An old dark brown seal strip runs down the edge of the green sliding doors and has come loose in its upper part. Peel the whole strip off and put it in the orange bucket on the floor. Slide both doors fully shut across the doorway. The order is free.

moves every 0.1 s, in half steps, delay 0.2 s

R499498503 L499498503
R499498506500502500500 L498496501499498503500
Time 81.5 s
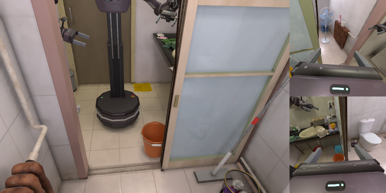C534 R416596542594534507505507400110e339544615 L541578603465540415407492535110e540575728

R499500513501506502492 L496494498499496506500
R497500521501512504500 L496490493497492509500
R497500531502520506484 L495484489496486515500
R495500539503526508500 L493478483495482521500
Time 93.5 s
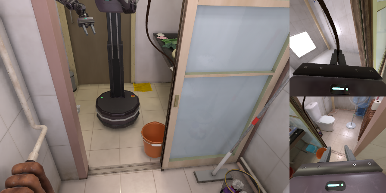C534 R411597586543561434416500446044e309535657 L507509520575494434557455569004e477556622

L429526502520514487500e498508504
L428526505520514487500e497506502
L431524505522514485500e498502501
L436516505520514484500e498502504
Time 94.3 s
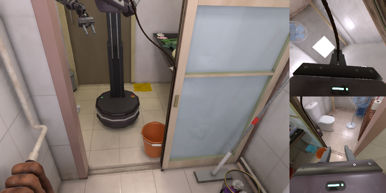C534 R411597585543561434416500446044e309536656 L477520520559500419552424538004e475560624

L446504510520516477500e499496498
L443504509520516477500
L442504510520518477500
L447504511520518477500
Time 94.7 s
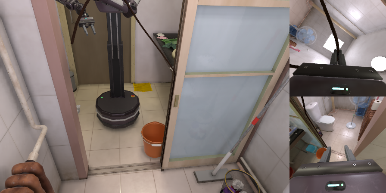C534 R411597585543561434416500446044e309536656 L464521522549503413541411519004e476560624

L458506514519516475500e505496497
L474512515520514472500e523494492
L488518515520512472500e524498493
L503520515520510472500
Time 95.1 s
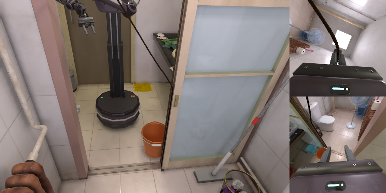C534 R411597586543561434416500446044e309536656 L454523524539509408524403501004e478560623

L510522518520510472500
L511522519519510470500
L511524519519508470500
L512524518519508470500
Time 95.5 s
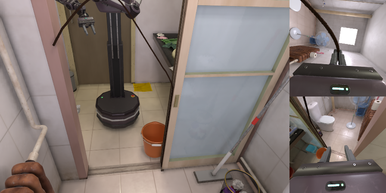C534 R411597585543561434416500446044e309535656 L455528527534514407501401485004e484562623

L512524518519510470500
L514524517517510472500
L512524518517508472500e493526514
L512524518519508470500e466540525
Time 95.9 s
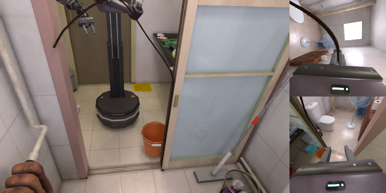C534 R411597585543561434416500446044e309536656 L457534530531519407478406473004e490564623

L511524519519510470500e466542528
L513526520518510469500e487532521
L518530517516512470500e508524516
L522532514516514470500e523520513
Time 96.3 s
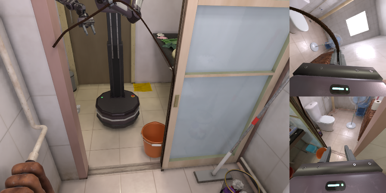C534 R411597586543561434416500446044e309536657 L459540533529525408456418464004e485572629

L522532514516514470500
L520532515514514471500
L517532515514514471500
L518534517514514471500e549508508
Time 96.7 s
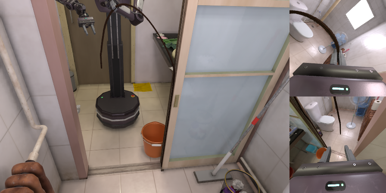C534 R411597585543561434416500446044e309536656 L464548535526530408435435461004e492576631

L520532515514516471500e561500505
L522532514516516470500e564498505
L522534514516514470500e560498510
L520534515514514471500e554500516
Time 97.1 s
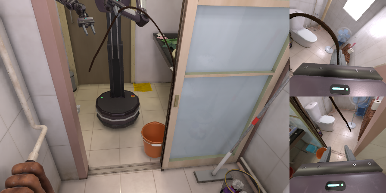C534 R411597585543561434416500446044e309536657 L467555538522535409418456463004e504577633

L518532517515516473500e548506521
L516528516514514474500e539510522
L515524514510512479500e529510521
L511518512509508484500e518510517
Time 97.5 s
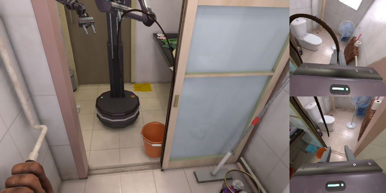C534 R411597585543561434416500446044e309535657 L471563540521540411408478469004e516576636

L507510507506506491500e510508510
L503502505502502496500e502506506
hold
L501498504
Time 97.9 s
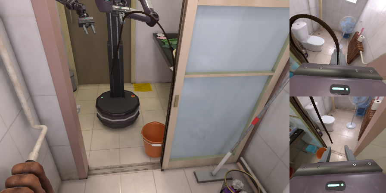C534 R411597585543561434416500446044e309535657 L473566541520543412405487472004e520577638

hold
hold
hold
hold
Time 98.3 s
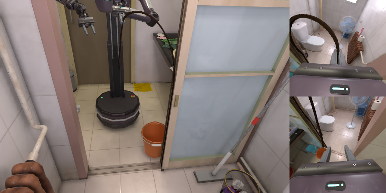C534 R411597585543561434416500446044e309535657 L473566541520542412405487472004e520577638

L501498502
hold
hold
hold
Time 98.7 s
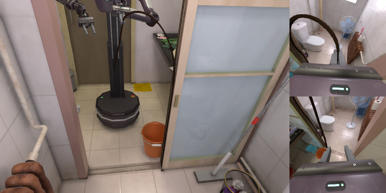C534 R411597585543561434416500446044e309536657 L473566541520542412405487472004e520577638

hold
hold
hold
hold
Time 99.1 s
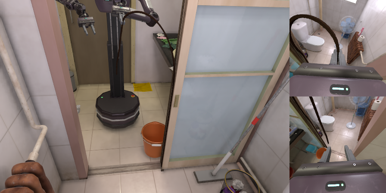C534 R411597585543561434416500446044e309536657 L473566541520542412405487472004e520577638

hold
hold
hold
hold
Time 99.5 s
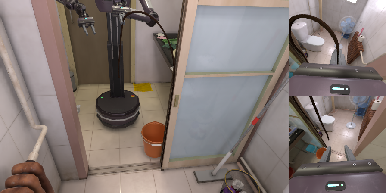C534 R411597585543561434416500446044e309536657 L473566541520542412405487472004e520577638

hold
hold
hold
hold
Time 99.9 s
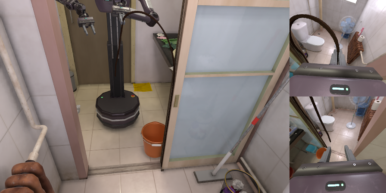C534 R411597585543561434416500446044e309536657 L473566541520542412405487472004e520577638

R502500503
R502504503 L501502504
R502510503e502514496 L501508504e494516502
R501516502e501522497 L502516503e496524501
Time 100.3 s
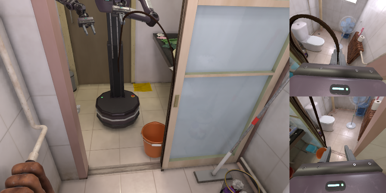C534 R411598585543561434416500446044e309536656 L473566541520542412405487472004e520577638

R501522502e501528497 L502522503e496530501
R502528503e501532497 L502528503e496534501
R502536503e501540497 L501534504e496540501
R502540503e501544497 L501540504e494544502
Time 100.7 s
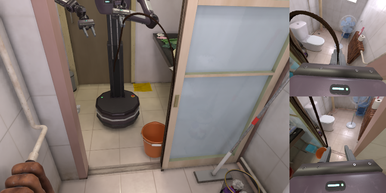C534 R411603585543561434416500446044e309541656 L473572541520542412405487472004e520583639

R502546503e502544496 L502544503e493548504
R501548502e501544494 L502548503e494550506
R501544502e501546497 L502544503e495548503
R501538502e501544497 L502538503e496544501
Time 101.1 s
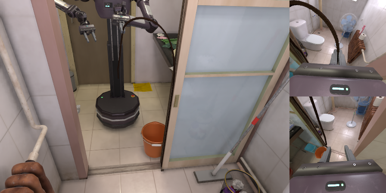C534 R411613585543561434416500446044e309550656 L473582541520542412405487472004e519592639

R501540504e501542497 L502538503e496544501
R501540504e501544497 L501538504e496544501
R501540504e501544497 L501538504e496544501
R501540502e501544497 L502538503e496546501
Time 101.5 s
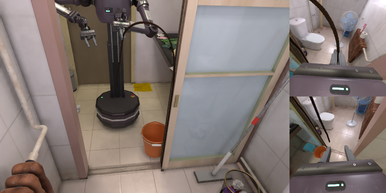C534 R411623585543561434416500446044e309560656 L473591541520542412405487472004e520602639

R501540502e502546496 L502540503e494548502
R502544503e501546497 L502542503e494548502
R502540503e501544497 L501540504e496544501
R501540502e501544497 L501540504e497544502
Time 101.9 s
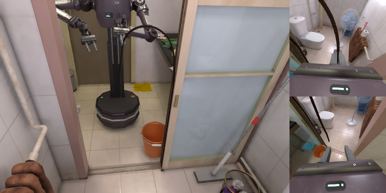C534 R411632585543561434416500446044e309569656 L473600541520542412405487472004e519611639

R502540503e501544497 L502538503e497544502
R502538503e501542497 L502538503e496544501
R502536503e501542497 L501536502e496544501
R501540502e501542497 L499540503e496544501
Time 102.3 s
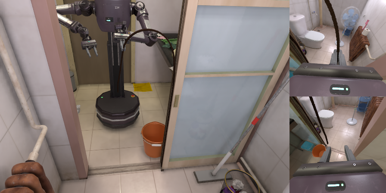C534 R411641586543561434416500446044e309578656 L473609541520542412405487472004e520620639

R499542503e501544497 L502540503e496544501
R501538502e501544497 L502538503e496546501
R502540503e501544497 L502540503e496546501
R502540503e501544497 L501540504e496546501
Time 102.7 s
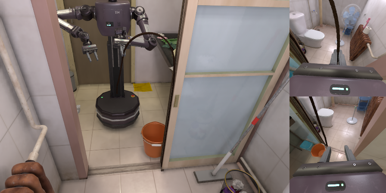C534 R411650585543561434416500446044e309587656 L473619541520542412405487472004e520629639

R501542502e501546497 L501540504e496546501
R501542502e501546497 L499542503e494546502
R501540502e501544497 L501540502e495544503
R501538502e501540497 L502536503e497542502
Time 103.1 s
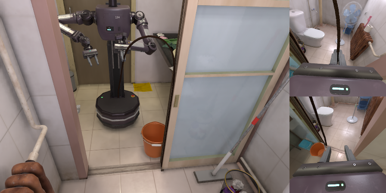C534 R411660585543561434416500446044e309597656 L473628541520542412405487472004e519639639

R502536503e501540497 L502534503e496542501
R502536503e501542497 L502538503e496544501
R499540503e501544497 L502540503e496544501
R499540503e501544497 L501540504e497544502
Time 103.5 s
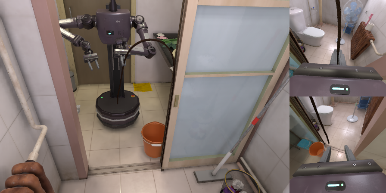C534 R411668586543561434416500446044e309605656 L473637541520542412405487472004e519648639

R501540502e501542497 L499538503e496542501
R501536502e501542497 L501536502e496542501
R501538502e501542497 L501538502e497544502
R502540503e501542497 L502540503e497544502
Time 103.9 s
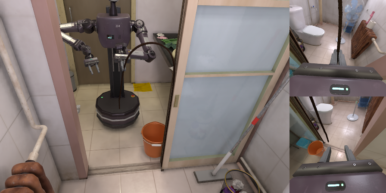C534 R411677585543561434416500446044e309614656 L473646541520542412405487472004e519656639

R501538502e501542497 L502538503e497544502
R501538502e501542497 L501536504e496542501
R501536502e501542497 L501536504e496542501
R501538502e501542497 L501536502e496542501
